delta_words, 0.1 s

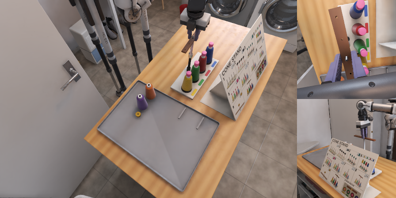R 146 563 642, 5 100 8, 85 0 -53, 21. Base. Camera 820, -9 86 50, 99 11 0

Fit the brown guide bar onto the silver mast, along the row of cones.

R down 4 tipaway 0 open 15 B500500500
